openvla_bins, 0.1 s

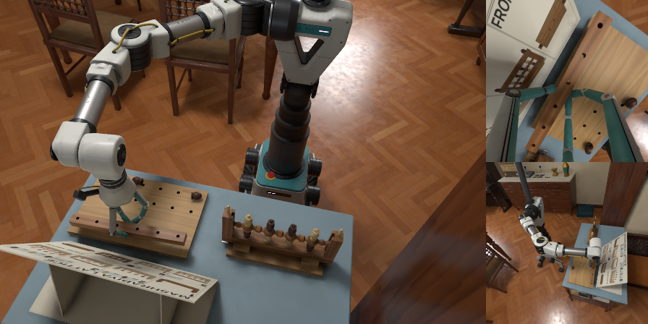R -301 166 1000, -5 63 77, 21 -75 63, 17, tips 0 -29 199, 7 6 197, -4 6 197. Base. Camera 1758, 5 -63 -77

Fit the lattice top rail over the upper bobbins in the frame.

140 121 118 128 128 128 3 128 128 128 129 128 128 127 128 129 128 128 128
